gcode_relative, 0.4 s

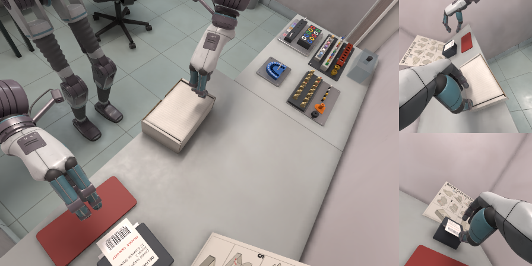R 742 -461 1001, 66 -11 -74, 73 -12 67, 32, tips 21 31 153, 30 84 154, 6 84 155. L 727 -26 987, 11 12 -99, -22 97 10, 34, tips 22 -28 153, 30 -82 155, 6 -84 154. Base. Camera 926 -480 1498, -18 50 -85, 80 58 18

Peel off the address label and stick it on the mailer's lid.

T1 G91 G1 X0.0 Y0.0 Z0.0 A0.0 B0.0 C0.0 S32.5
T2 G91 G1 X0.0 Y0.0 Z0.0 A0.0 B0.0 C0.0 S20.5
T2 M100 (thumb) -0.4 -5.1 0.1
T2 M100 (index) 0.0 6.4 0.1
T2 M100 (middle) 0.0 6.4 0.0
